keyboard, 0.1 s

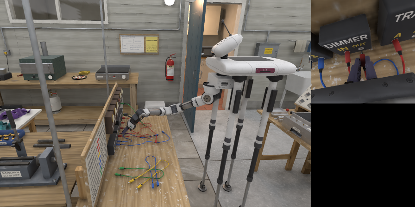R -257 818 1378, -65 76 -5, -5 2 100, 13. Base. Camera 889, 0 37 93, 100 -1 0

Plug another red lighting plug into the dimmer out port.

> a4 x13
